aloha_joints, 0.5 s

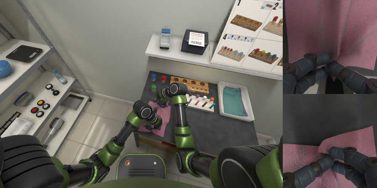R joints -3 3 111 35 -93 124, 491 -138 39, -1 -1 -100, -38 -93 2, 0, tips 0 -4 140, 12 7 144, -12 8 144. L joints -41 -3 119 35 -97 124, 324 -66 50, 1 3 -100, -30 -95 -3, 0, tips 0 5 141, 12 -7 144, -12 -7 144. Torso joints 594. Base. Head 0 57. Camera 102 -1 787, 54 0 -84, 0 -100 0
[-0.712, -0.045, 2.069, 0.609, -1.695, 2.156, 0.00, 0.000, 0.005, 0.141, 0.012, -0.007, 0.144, -0.012, -0.007, 0.144, -0.055, 0.047, 1.930, 0.607, -1.629, 2.159, 0.00, 0.000, -0.004, 0.140, 0.012, 0.007, 0.144, -0.012, 0.008, 0.144, 0.594, 0.000, 0.000, 0.000, -0.001, 1.000]

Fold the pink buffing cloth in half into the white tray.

[-0.690, -0.025, 2.132, 0.670, -1.743, 2.198, 0.00, 0.000, -0.010, 0.132, 0.012, 0.007, 0.138, -0.012, 0.006, 0.138, -0.025, 0.066, 2.012, 0.690, -1.681, 2.194, 0.00, 0.000, 0.010, 0.133, 0.012, -0.007, 0.138, -0.012, -0.007, 0.137, 0.595, 0.000, 0.000, 0.000, -0.001, 1.000]
